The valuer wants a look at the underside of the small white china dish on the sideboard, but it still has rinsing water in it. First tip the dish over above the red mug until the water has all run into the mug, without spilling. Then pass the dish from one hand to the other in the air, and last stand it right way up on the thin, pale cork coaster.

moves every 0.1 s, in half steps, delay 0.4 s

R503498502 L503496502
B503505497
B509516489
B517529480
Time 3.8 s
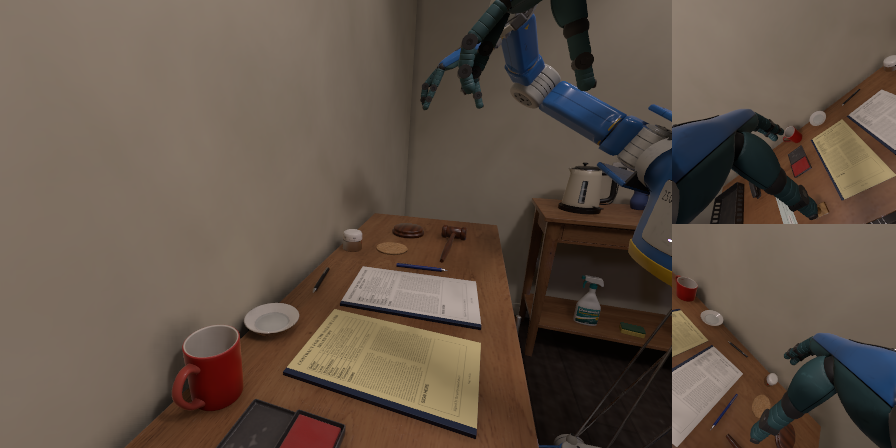C517 R568492461500600500404500528096t515488623i521606624m504606625e643478511 L552490354500600500596500472096t515512623i521394624m504394625e619494299

B523538474
B524540472
B521536475
B514524484
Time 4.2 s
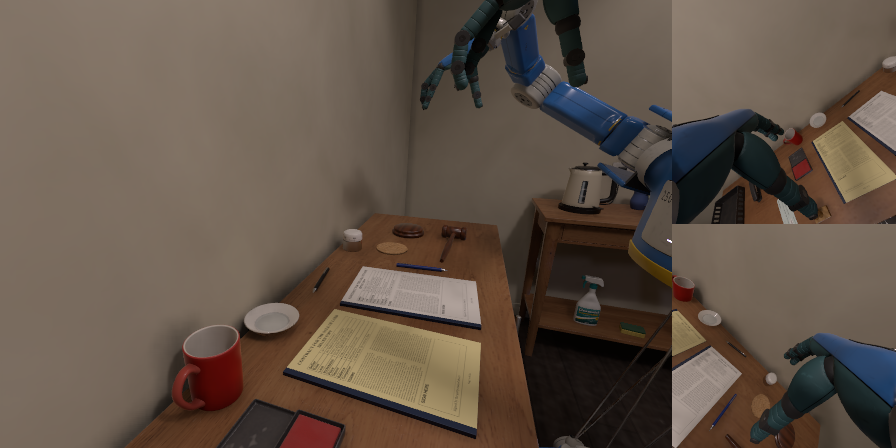C517 R568492462500600499405500530096t515488623i521606624m504606625e642478510 L549489356500600499595500470096t515512623i521394624m504394625e615494298

hold
hold
hold
hold
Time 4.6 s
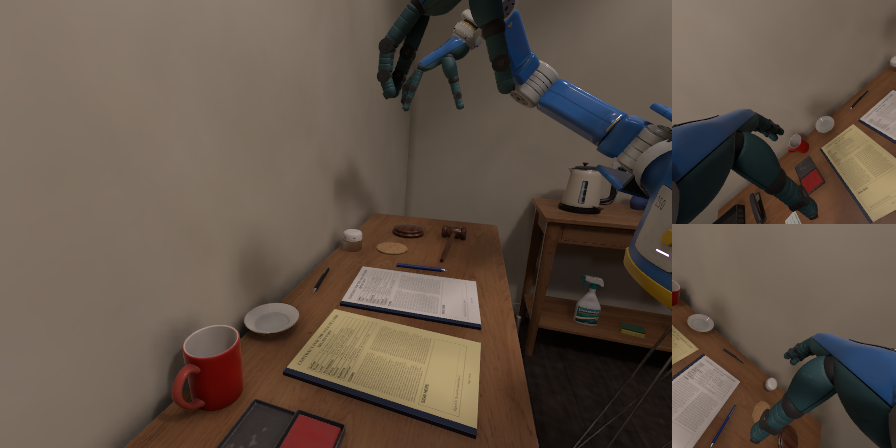C517 R554493455501600500407501537096t515488623i521606624m504606625e636478501 L528492351501600500593499463096t515512623i521394624m504394625e593494292

hold
hold
hold
hold
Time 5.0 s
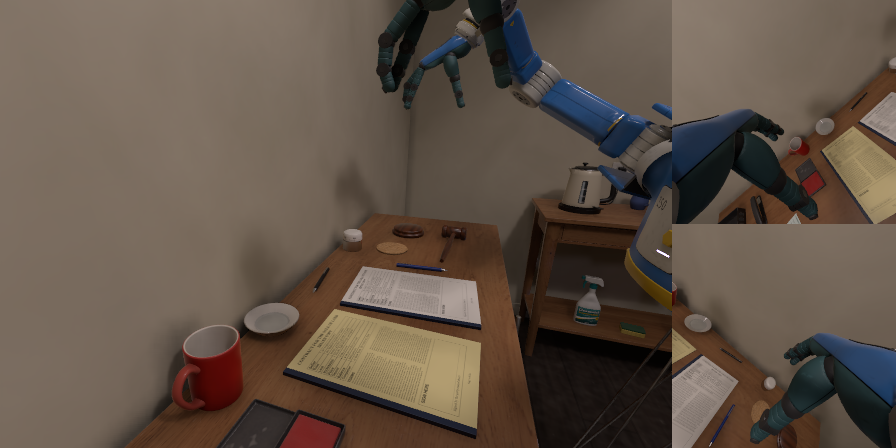C517 R557492459500600500407500538096t515488623i521606624m504606625e637479501 L531489355500600500593500463096t515512623i521394624m504394625e589494292

hold
hold
hold
R502498504 L502496504
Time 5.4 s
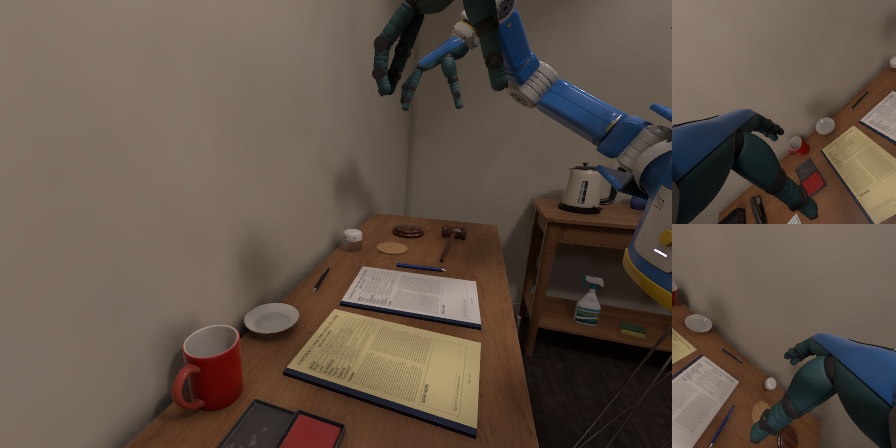C517 R555493457501600500407501538096t515488623i521606624m504606625e636478500 L528491353501600500593499463096t515512623i521394624m504394625e589494292

Lt500504499i500495498m500498499
Lt497512494i500486493m500491495
Lt501519489i500484490m500485491
Lt503519487i500481485m500484489
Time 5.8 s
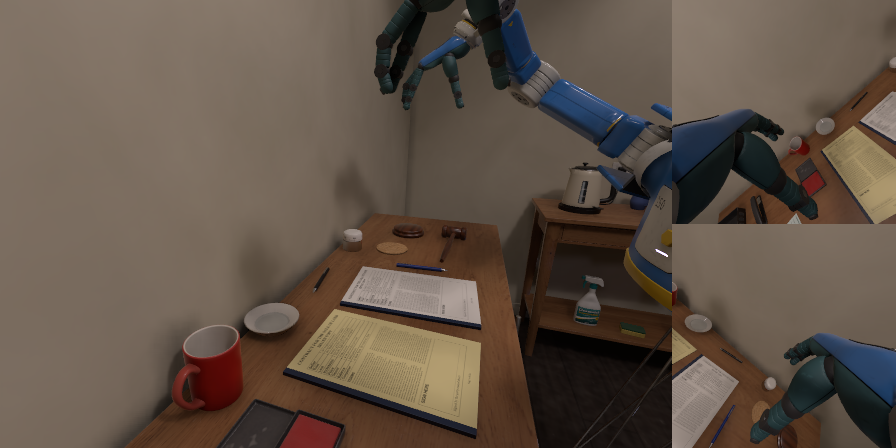C517 R556492458500600500407500538096t515488623i521606624m504606625e636478500 L529490353500600500593500463096t515512623i521394624m504394625e589494292

Lt501513489m500485488
Lt501506493
Lt498502497
Lt497500499m500498498
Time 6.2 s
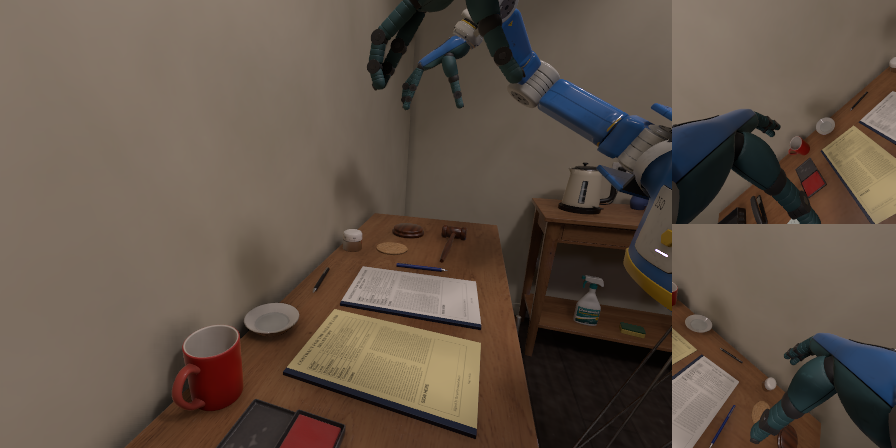C517 R556492457500600500407500538096t515488623i521606624m504606625e635478500 L529490353500600500593500463096t515527615i521381617m504382619e589494292

L501500503500498500500t499496504i500508506m500507506
L493512508503494502500t501488509i500513510m500512510
R503498502 L483528513507488504500t501488509i500512509m500512509
L471546522510480506500t501491507i500505504m500505504
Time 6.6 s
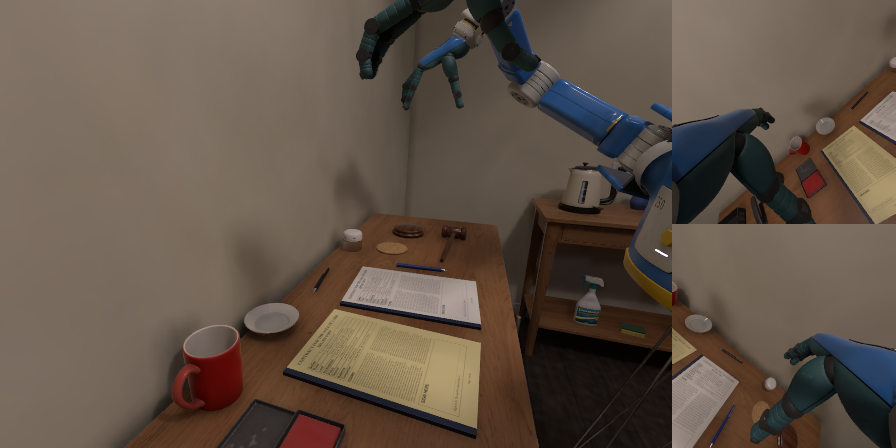C517 R556492457500600500407500538096t515488623i521606624m504606625e635478500 L529490353500600500593500463096t515536607i521370607m504370609e589494292

L462560534514472508500i500502501m500502501
L453570545516468509500i500505502m500503501
L449576549516466512500t500506496i500502502m500502502
L448578551518464513500t500501498
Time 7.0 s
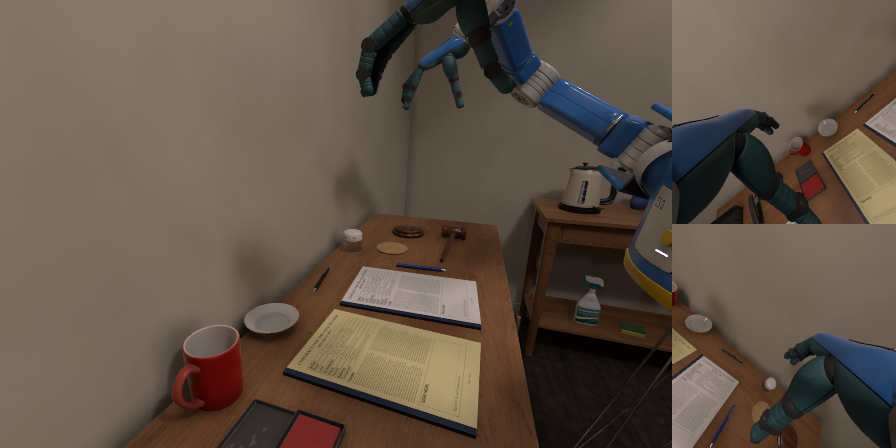C517 R556492457500600500407500538096t515488623i521606624m504606625e635478500 L527493354499600502594501467096t515527614i521381616m504381617e590495291

L449580549519464511500t500496501i500499499m500499500
L449578549519464511500t500484506i500509503m500506501
L448580551519462511500t500500501i500501500m500501500
L448580551518462513500t500500501i500499500m500501501e454540543
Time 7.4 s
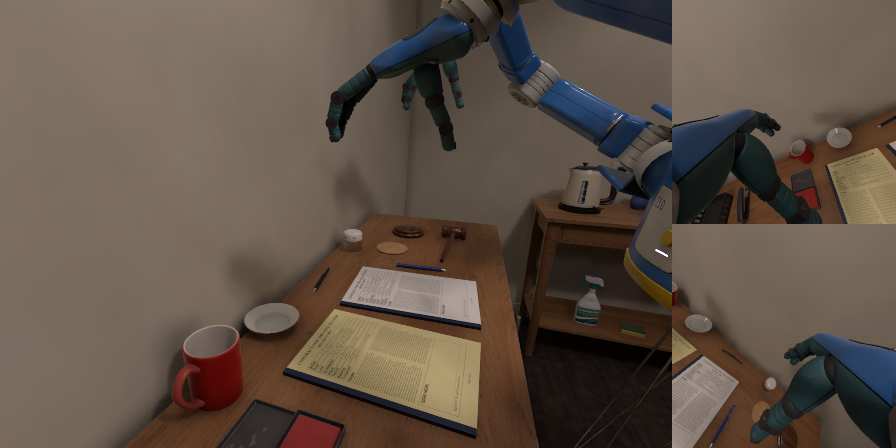C517 R556492457500600500407500538096t515488623i521606624m504606625e636478500 L516509363491599512599511491096t516525616i521385619m504384620e587499291

L448578551518464513500t500492502i500504501m500503501e456538548
L449578549518464513500t500502499i500498500m500499500
L449576549519464511500i500497499
L448580551519464511500t500508497m500497499
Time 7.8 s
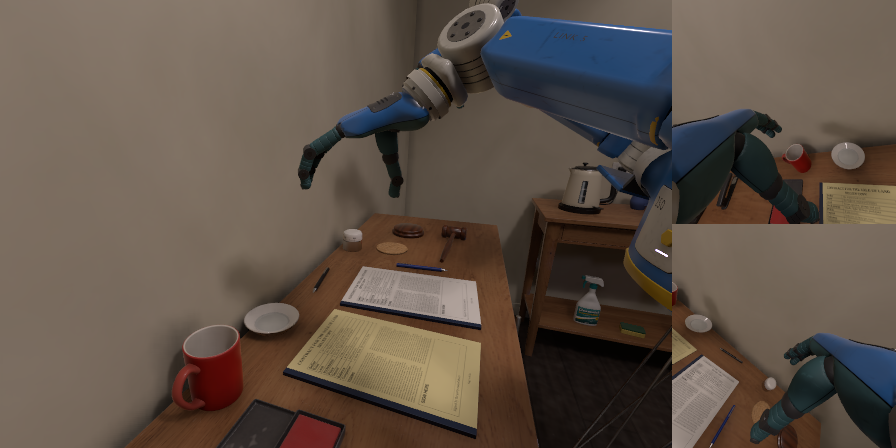C517 R556492457500600500407500538096t515488623i521606624m504606625e636478500 L504525373479595521597517518096t515518619i521388620m504386620e580506296

L448580551518462513500
L450582550516464512500
L451584548516464512500
L455586546519464511500e476556586
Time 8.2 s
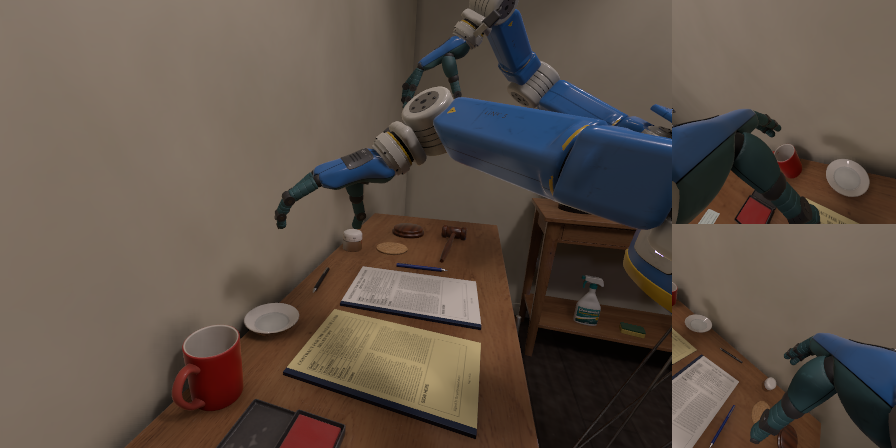C517 R556492457500600500407500538096t515488623i521606624m504606625e636479500 L493541383466590526588520543096t515519619i521386619m504385621e572515306

L459588543519464511500
L462588538516466512500
L470584531515468511500
L480566523511476509500
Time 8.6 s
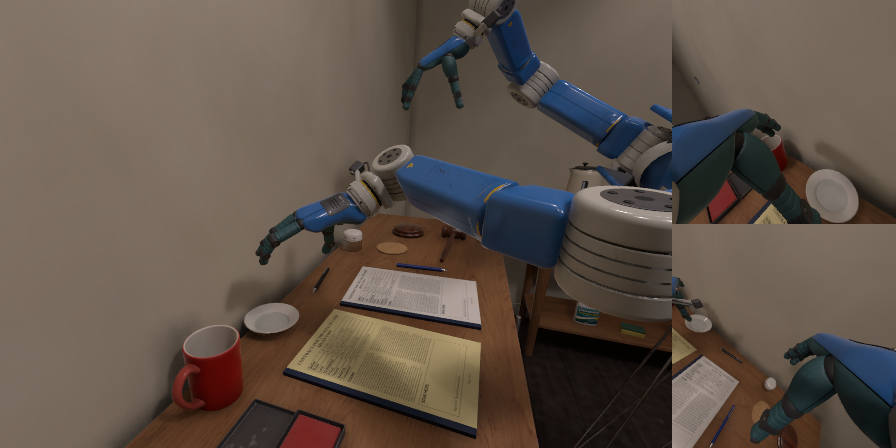C517 R556492457500600500407500538096t515488623i521606624m504606625e636479500 L483556392455585527575520564096t515521618i521385619m504385620e564527322

L488544514509484505500
L495520504
hold
hold
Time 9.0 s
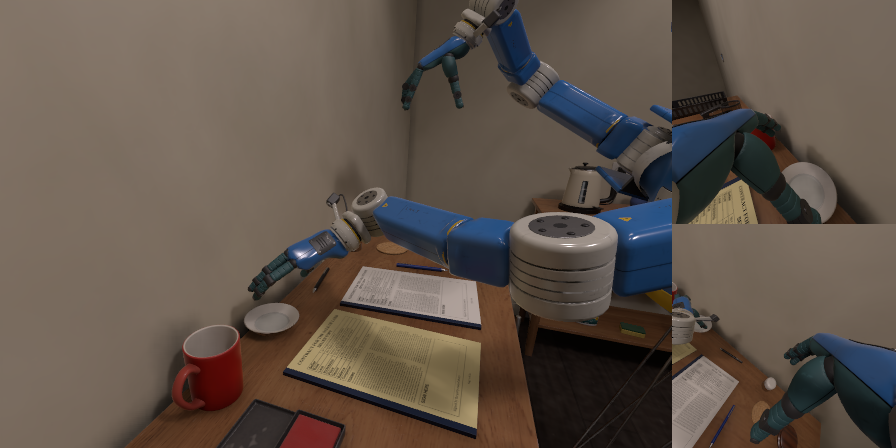C517 R556492458500600500407500538096t515488623i521606624m504606625e636479500 L474576400442578524554515583096t515521618i521385619m504385620e562538339

hold
hold
L502496501
L502498501
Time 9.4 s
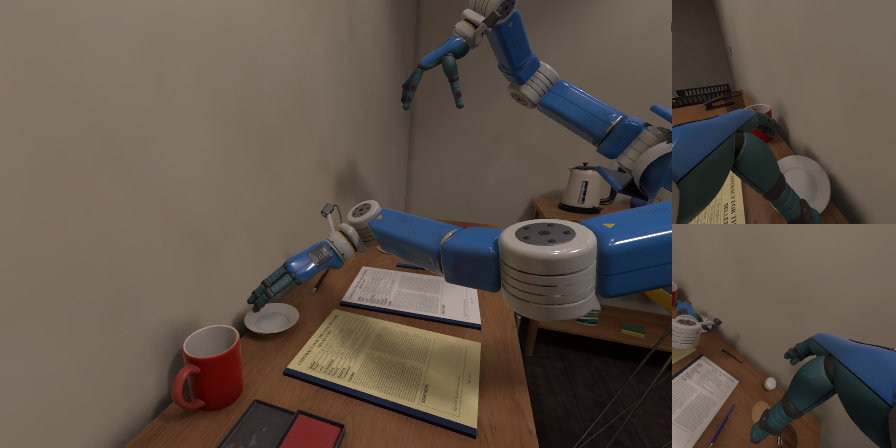C517 R556492458500600500407500538096t515488623i521606624m504606625e636479500 L472581401440576523550514586096t515521618i521385619m504385620e563542344

L496510502
L492526502
L488538505499498502500e506514529
L486542504e506514534
L488538505e505510531
L491532504e506514526
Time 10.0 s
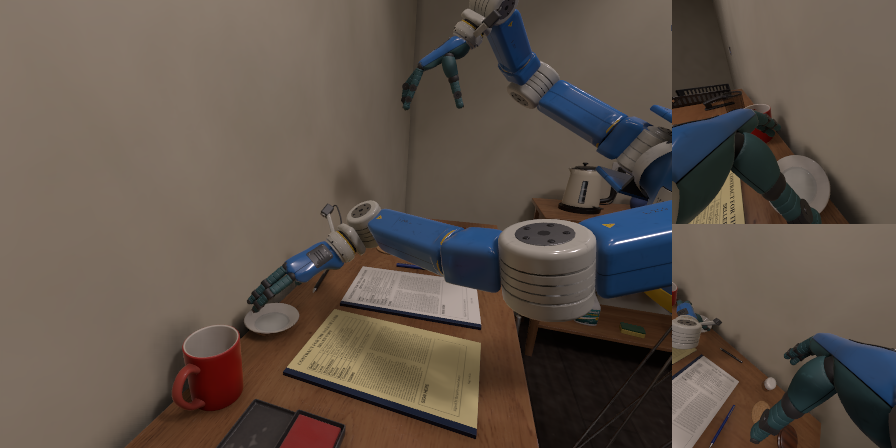C517 R556492458500600500407500538096t515488623i521606624m504606625e636479500 L472581402440576523550514586096t515521618i521385619m504385620e563542345

L492526502e507514525
L493522500e506510522
L493510496
L496502495
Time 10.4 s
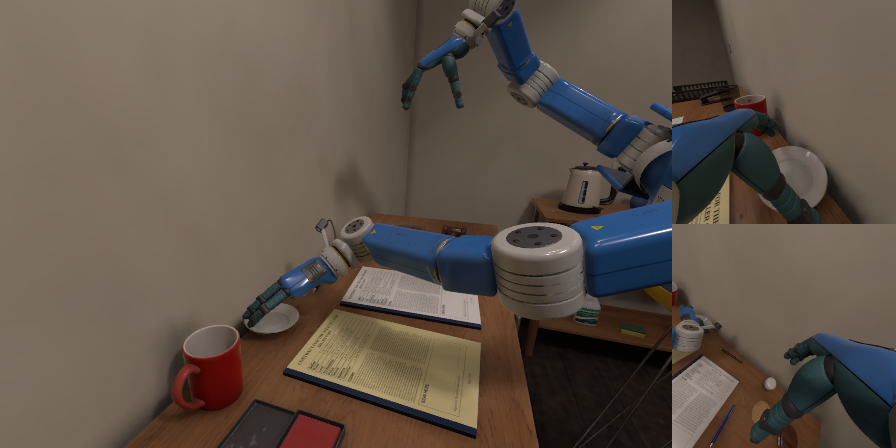C517 R556492458500600500407500538096t515488623i521606624m504606625e636478500 L469590402439576522549514586096t515521618i521385619m504385620e564545350

L499496495
hold
hold
hold
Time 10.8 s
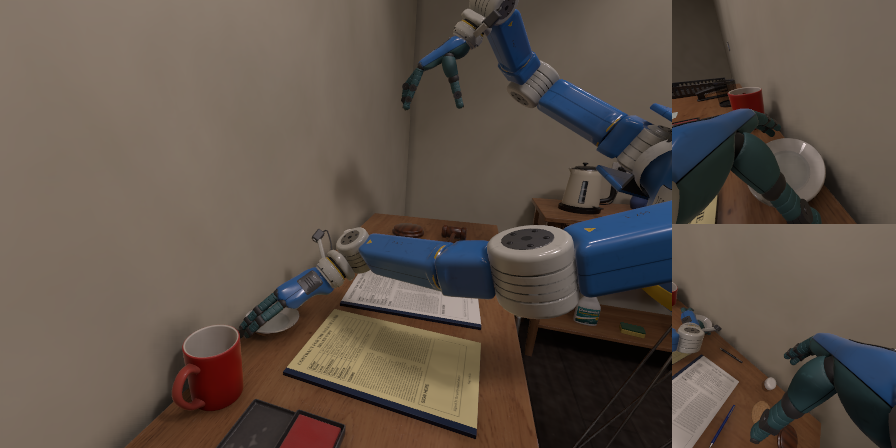C517 R556492458500600500407500538096t515488623i521606624m504606625e636478500 L467595403439576522549514586096t515521618i521385619m504385620e564547353

hold
hold
L504494498
hold
L504494498
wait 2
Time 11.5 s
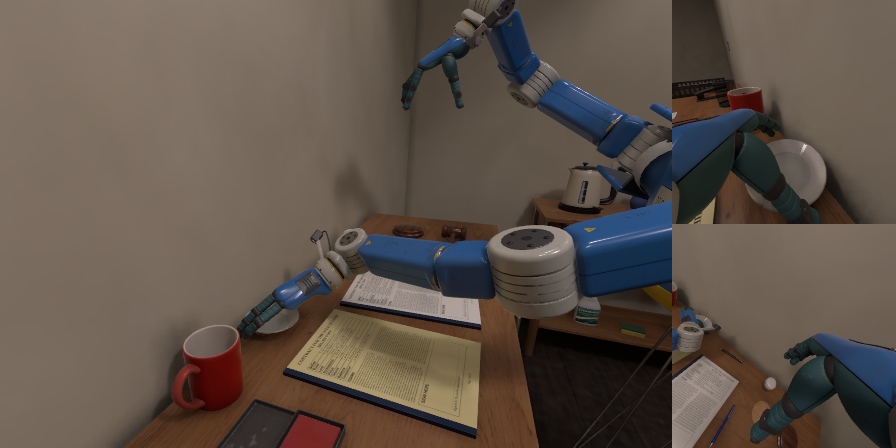C517 R556492458500600500407500538096t515488623i521606624m504606625e636478500 L466595402439576522549514586096t515521618i521385619m504385620e564547353

hold
Li500508505m500515505
Lm500519504
Li500510505m500519503
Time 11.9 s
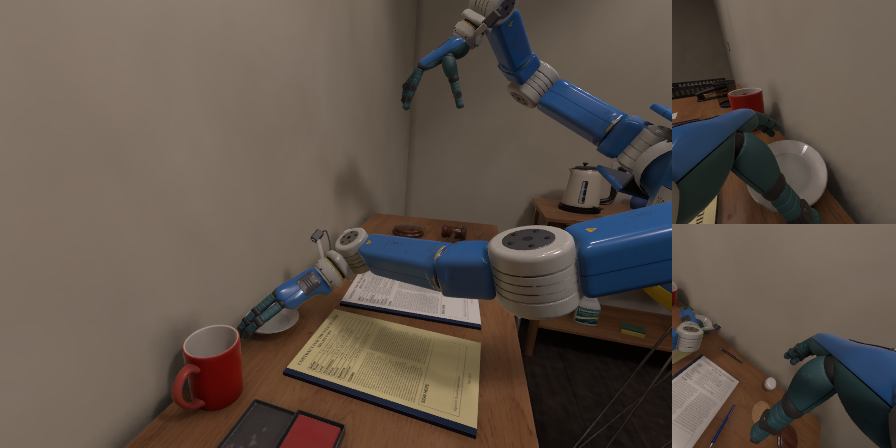C517 R556492458500600500407500538096t515488623i521606624m504606625e636478500 L466595402439576522549514586096t515522618i521385619m504385620e564547353

Li500508503m500518501
Lm500517501
Lm500518499
Li500501500m500520497
Lm500520497
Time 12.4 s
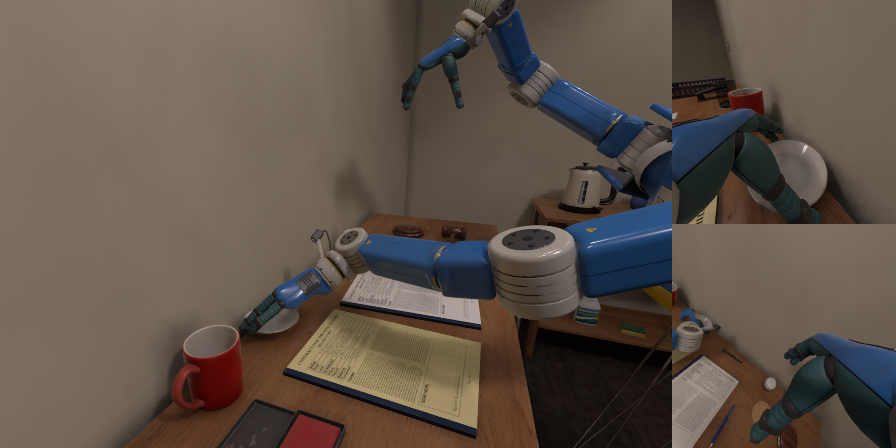C517 R556492458500600500407500538096t515488623i521606624m504606625e636478500 L466595402439576522549514586096t515522618i521393624m504402624e564547353

hold
Lt497497501m501518498
hold
hold
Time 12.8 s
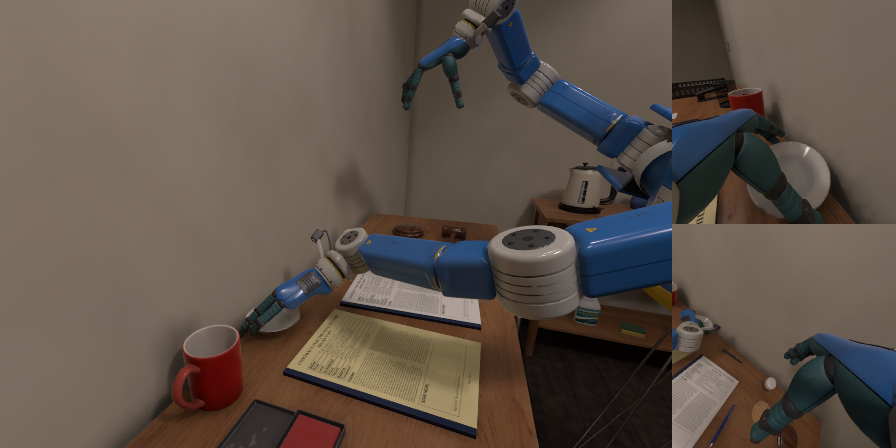C517 R556492458500600500407500538096t515488623i521606624m504606625e636478500 L466595402439576522549515586096t517524617i521399626m503408625e564547353

hold
L504494500
L505490499
L506480497
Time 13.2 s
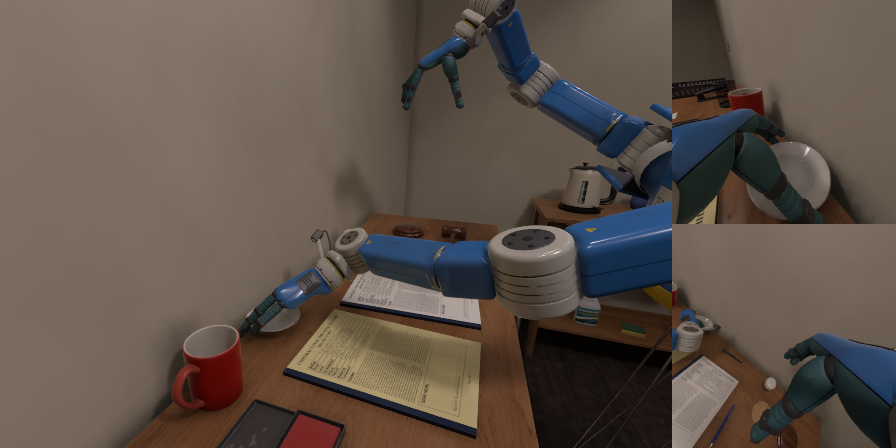C517 R556492458500600500407500538096t515488623i521606624m504606625e636478500 L466595402439576522549514586096t518524617i521399625m503408625e564547353

L507472495502502501500
L511460493502504501500
L513450489500506500500
L512440484500508500500
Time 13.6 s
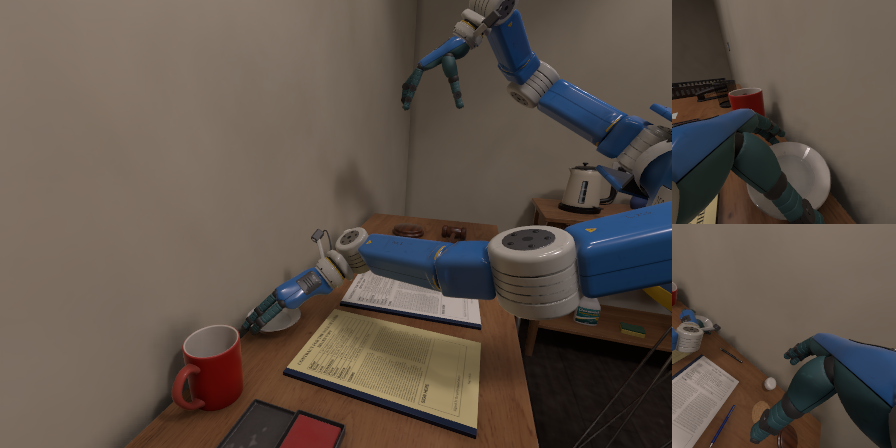C517 R556492458500600500407500538096t515488623i521606624m504606625e636478500 L467594402439576522549514586096t518524617i521399625m503408625e564547352

L509434480500510500500
L507432472500514500500
L504434465500518500500e499466437
L499442453502518501500e504468433
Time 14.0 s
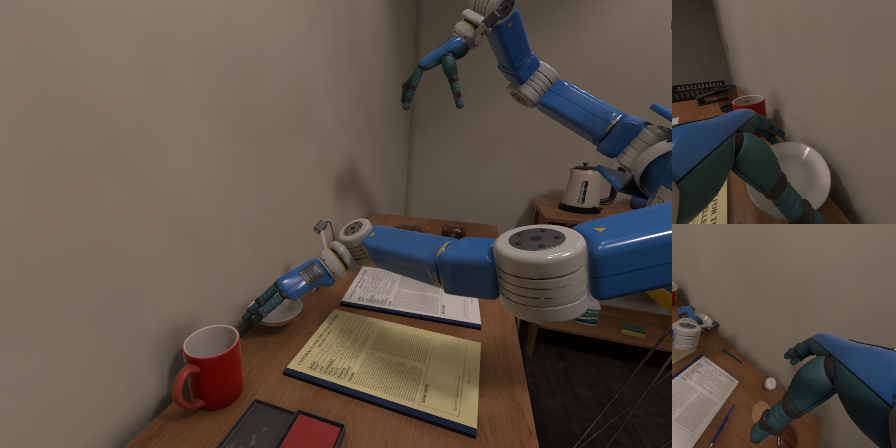C517 R556492458500600500407500538096t515488623i521606624m504606625e636478500 L468588401439576524551514585096t518524617i521399625m503408625e563544347

L492452445501518503500e508472433
L484466435499518502500e512476435
L481476429500518500500
L476484426502518501500
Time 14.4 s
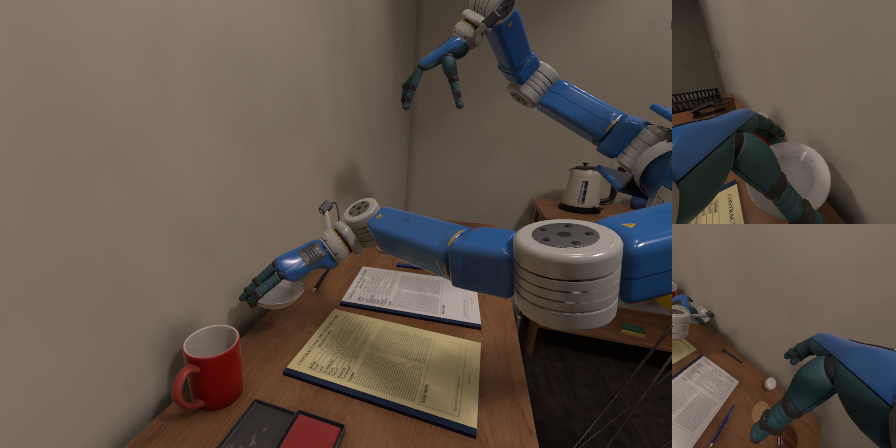C517 R556492458500600500407500538096t515488623i521606624m504606625e636478500 L469576396442576529559514580096t518524617i521399625m503408625e563539335

L474490425502518501500
L473494422499516502500
L473496422499516502500
L472498424499516502500e517488466
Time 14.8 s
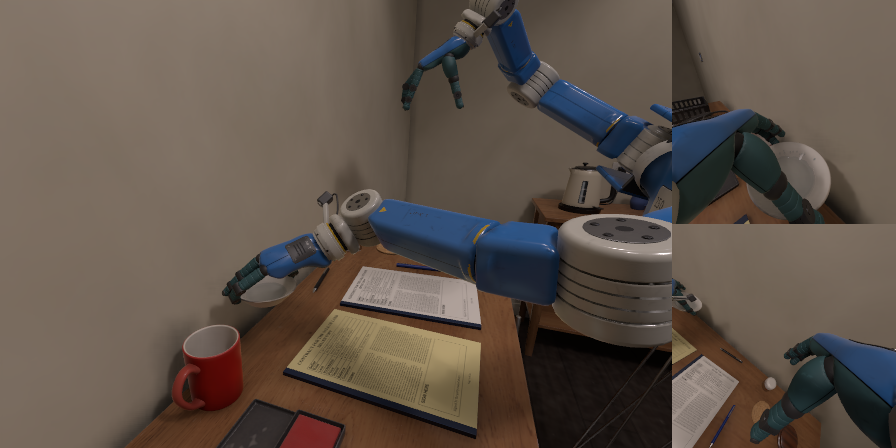C517 R556493457500600500407500538096t515488623i521606624m504606625e636478500 L466569384445575536568515572096t518524617i521399625m503408625e565534321

L473496427502516501500e513486473
L475496428502514501500e509488480
L479498432500514500500
L481496441499512502500
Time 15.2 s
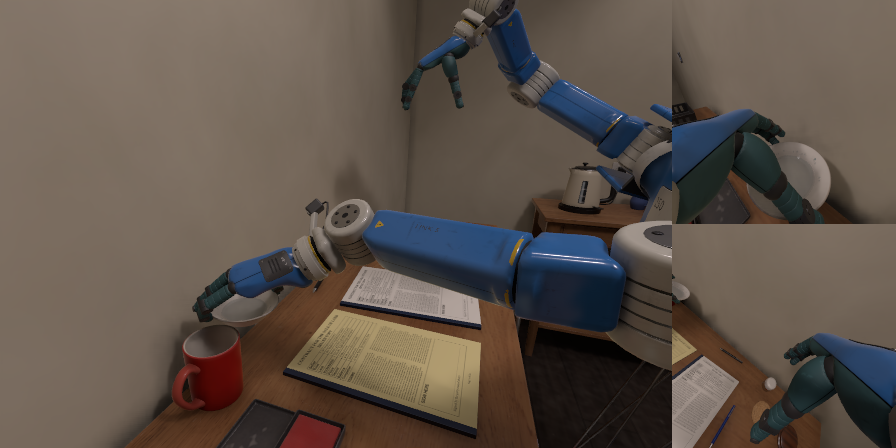C517 R556492457500600500407500538096t515488623i521606624m504606625e636478500 L460568369450575543576515563096t518524617i521399625m503408625e569532311

L484496452499510502500
L487496463499508502500
L491494472500506500500
L496494484
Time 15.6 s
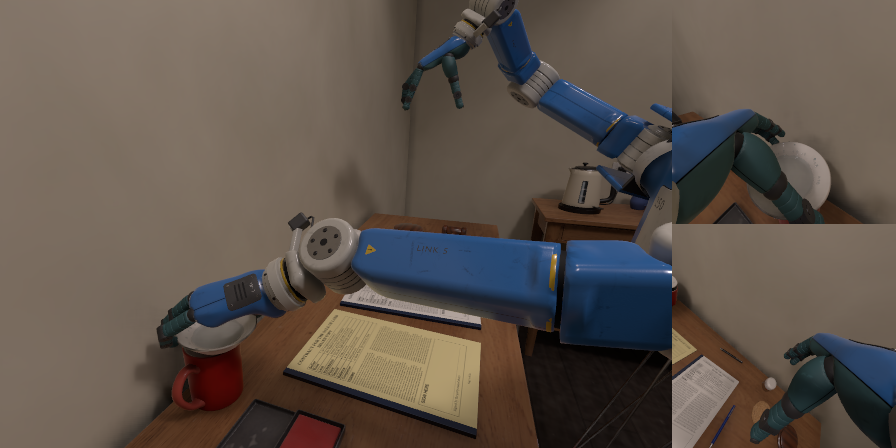C517 R556492457500600500407500538096t515488623i521606624m504606625e636478500 L455569354454575548582515555096t518524617i521399625m503408625e572530306

L501494491
hold
L503494499499500502500
hold
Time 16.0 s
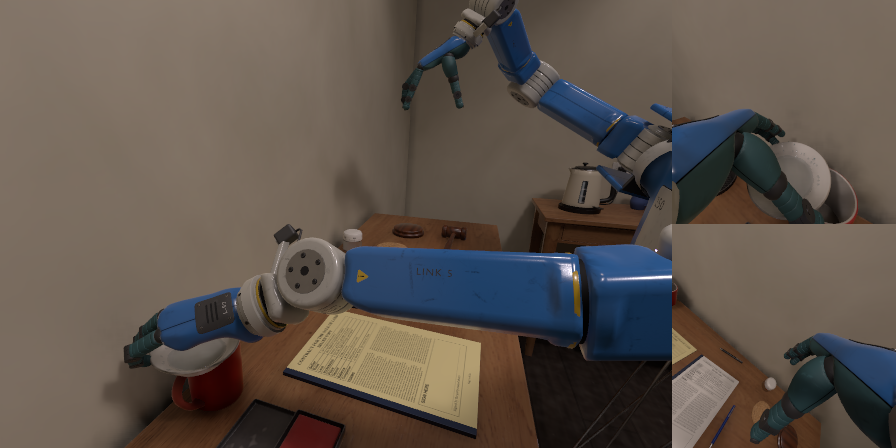C517 R556492457500600500407500538096t515488623i521606624m504606625e636478500 L451569346457574551585516550096t518524617i521399625m503408625e572529305

hold
hold
hold
hold
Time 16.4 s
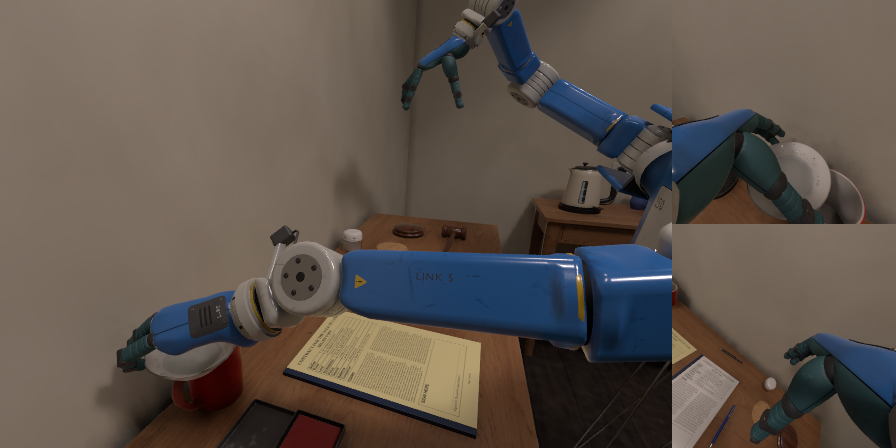C517 R556492457500600500407500538096t515488623i521606624m504606625e636478500 L451569345457574551586515549096t518524617i521399625m503408625e572529305

L507494504
hold
hold
hold
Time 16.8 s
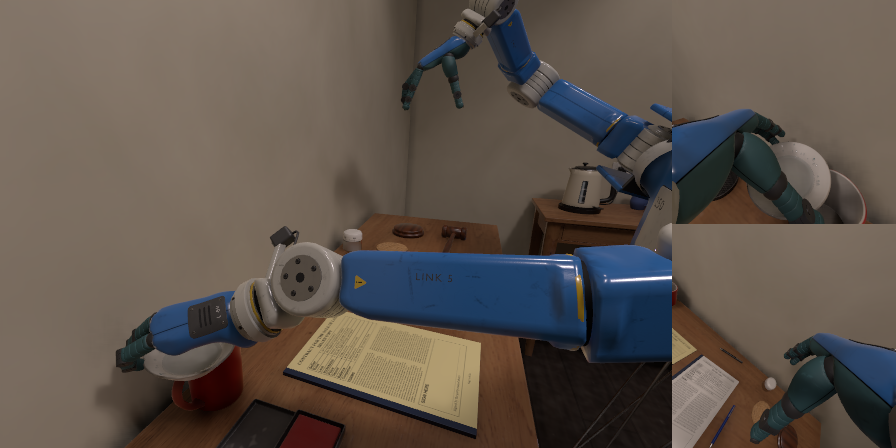C517 R556492457500600500407500538096t515488623i521606624m504606625e636478500 L451569345457574551586516549096t518524617i521399625m503408625e572529305

hold
hold
hold
hold
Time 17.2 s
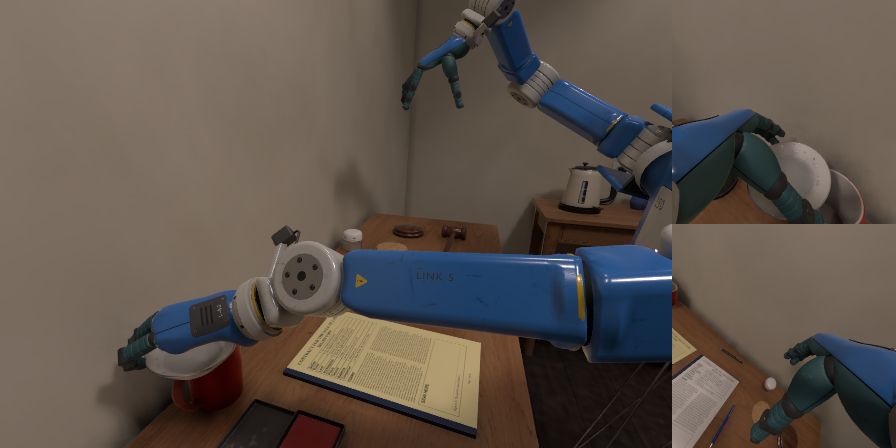C517 R556492457500600500407500538096t515488623i521606624m504606625e636478500 L451569345457574551586516549096t518524617i521399625m503408625e572529305

hold
hold
hold
hold
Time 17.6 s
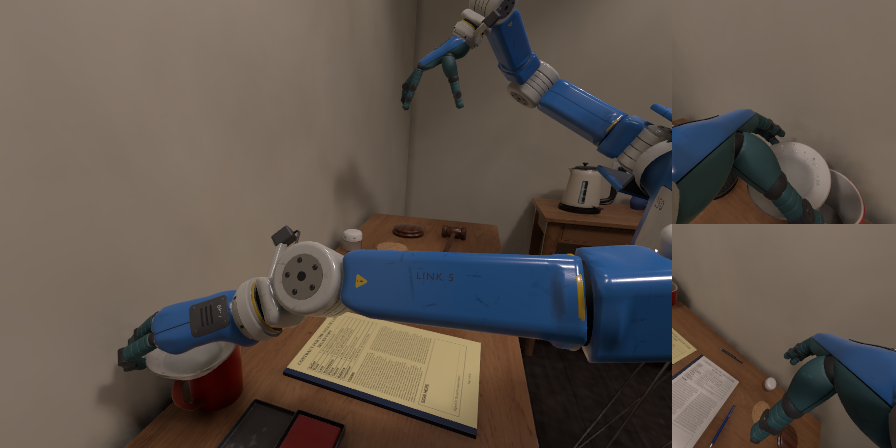C517 R556492457500600500407500538096t515488623i521606624m504606625e636478500 L451569345457574551586516549096t518524617i521399625m503408625e572529305

L504494500498500499500
L506492501496500500500
L506490501494498499500
L505490503491496499500
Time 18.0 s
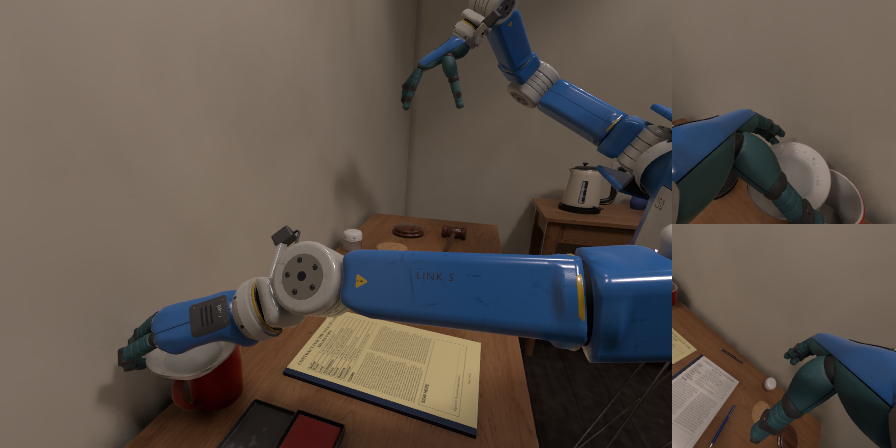C517 R556492457500600500407500538096t515488623i521606624m504606625e636478500 L451569345457574551586516549096t518524617i521399625m503408625e572529305

L503490502488496500500
L503490502488498500500
L503488502488498500500
L505488503489498498500
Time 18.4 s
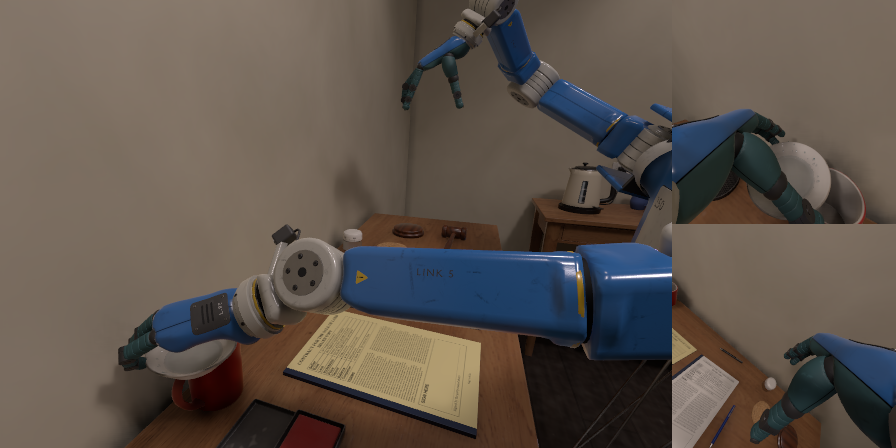C517 R556492457500600500407500538096t515488623i521606624m504606625e636478500 L451569345457576549585517549096t518524617i521399625m503408625e572529305

L505490503489496498500
L505492503488498500500
L504492505488498500500
L504492505491500499500
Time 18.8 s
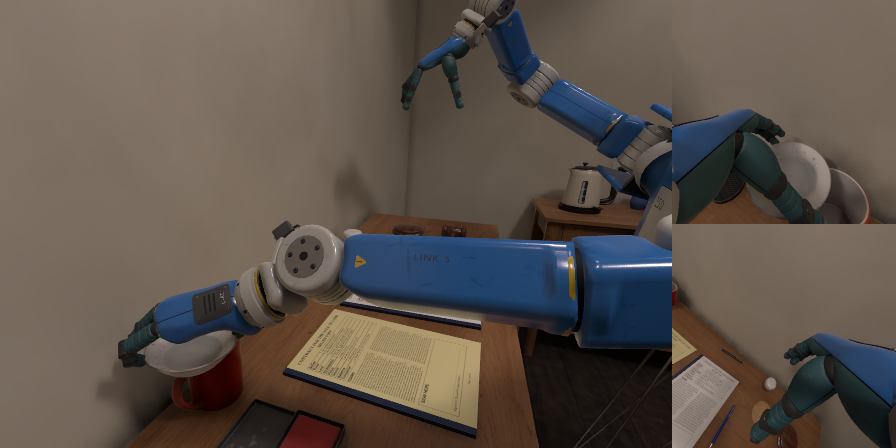C517 R556492457500600500407500538096t515488623i521606624m504606625e636478500 L451568345456579543585520550096t518524617i521399625m503408625e572528306

L505492503493500500500
L503492502493500500500
L503492502493500500500
L502492504493500500500
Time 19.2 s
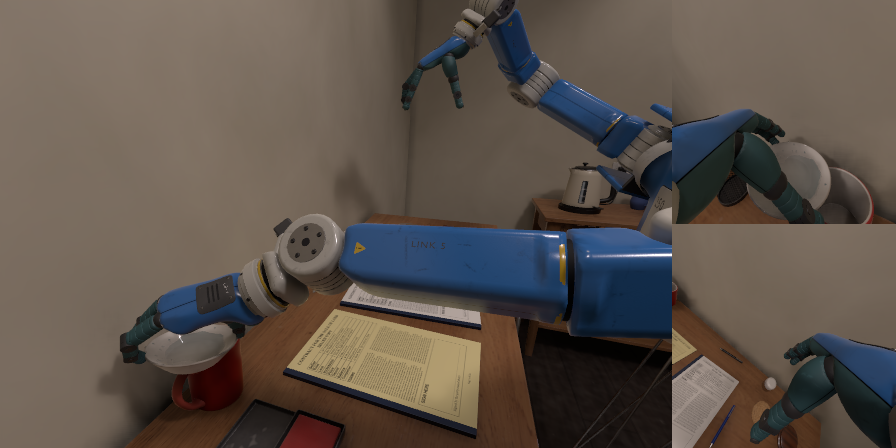C517 R556492457500600500407500538096t515488623i521606624m504606625e636478500 L451567345456582536584523549096t518524617i521399625m503408625e571527307

L504492505493500500500
L504492505495500501500
L505492503495500501500
L503492502493500500500
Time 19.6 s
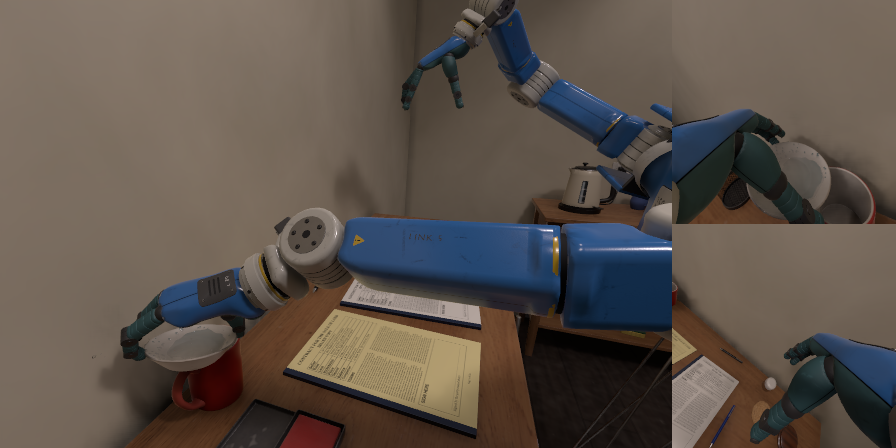C517 R556492457500600500407500538096t515488623i521606624m504606625e636478500 L451567345456584531584526548096t518524617i521399625m503408625e570526308

L503492502493500500500
L505494503493500500500
L505494503493500500500
L504492505493500500500
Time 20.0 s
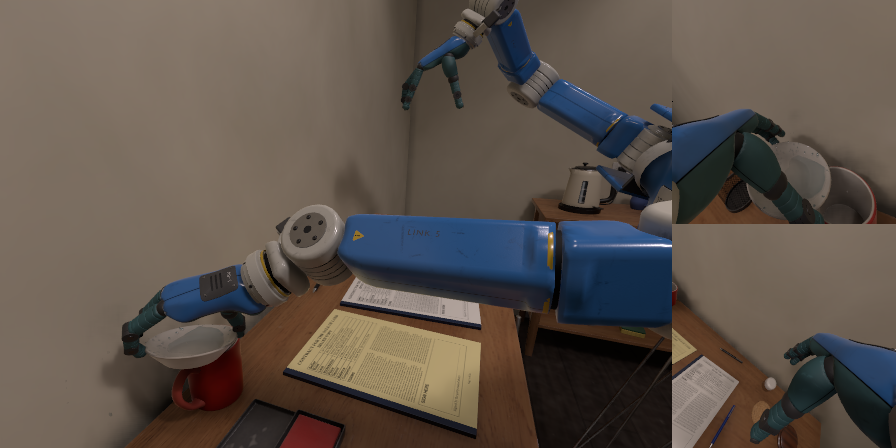C517 R556492457500600500407500538096t515488623i521606624m504606625e636478500 L451566345455585527583529547096t518524617i521399625m503408625e570526308

L504492505493500500500
L503492502493500500500
L503492502493500500500
L502492504493500500500
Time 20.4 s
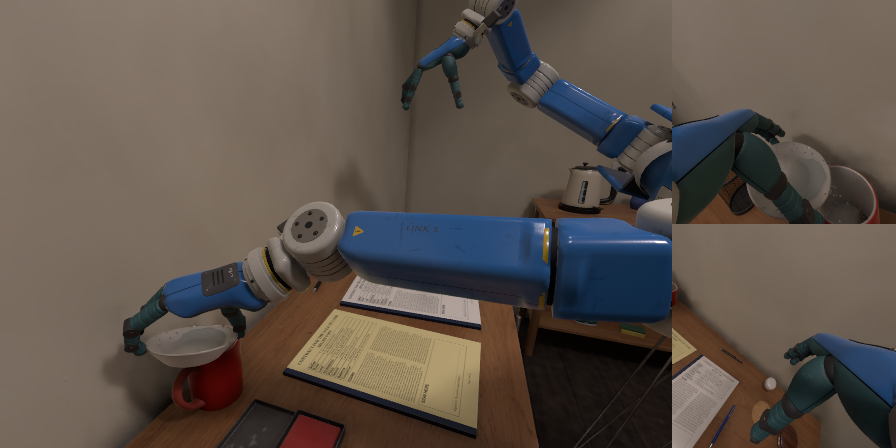C517 R556492457500600500407500538096t515488623i521606624m504606625e636478500 L451566345455586523583531545096t518524617i521399625m503408625e570526309

L504492505493500500500
L504492505493500500500
L504492505493500500500e498492508
L504494505493500500500
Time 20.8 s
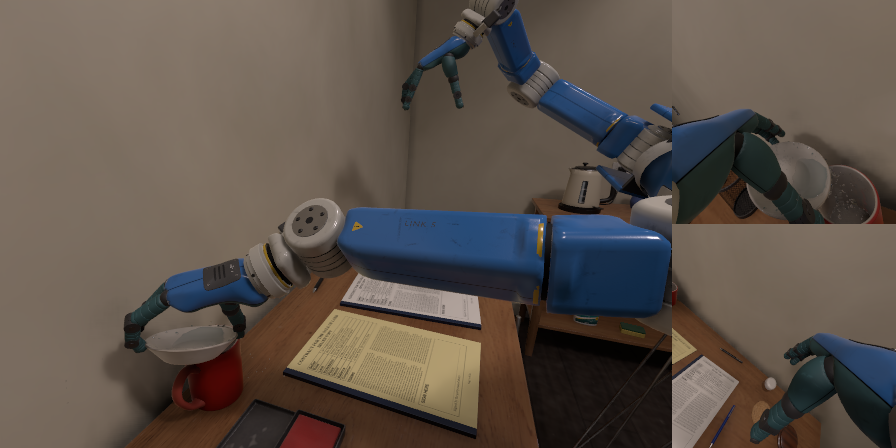C517 R556492457500600500407500538096t515488623i521606624m504606625e636478500 L451565346455587519583534544096t518524617i521399625m503408625e569525310

L504494505490500501500
L504494505490500501500
L504492505490500501500
L503492506488500500500
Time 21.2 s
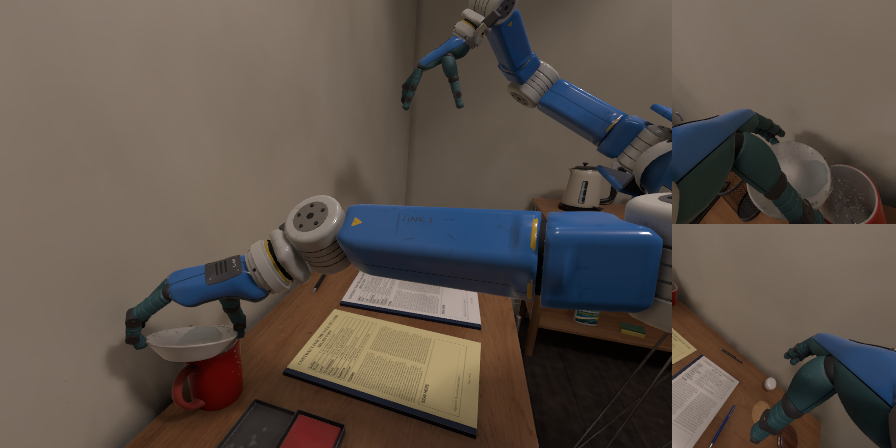C517 R556492457500600500407500538096t515488623i521606624m504606625e636478500 L451565346455588514583536542096t518524617i521399625m503409625e569525311

L505492507488500500500
L505492507486500501500
L503492506486500501500
L503492506486500501500
